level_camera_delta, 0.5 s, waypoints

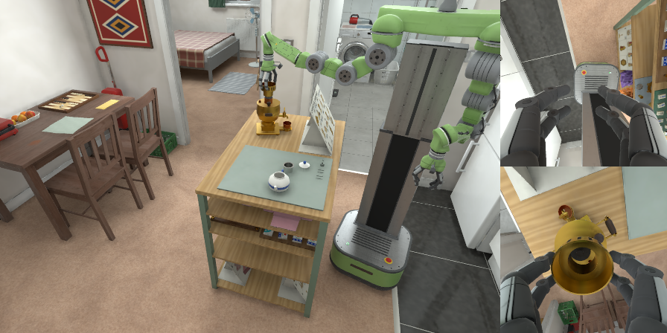R 98 623 1700, 1 100 -1, -53 0 -85, 77, tips 19 -49 147, 18 45 147, -18 44 147, -18 -48 146. L 787 857 1043, 0 100 0, -85 0 53, 40, tips 18 28 146, 18 -28 146, -18 -28 146, -18 28 146. Base. Camera 1794, -1 58 81, 100 2 0

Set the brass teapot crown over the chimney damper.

R499511507501501501485t499509500i500481498m500482498r500522498 L500500500500500500499t500500500i500500500m500500500r500500500 B500500500
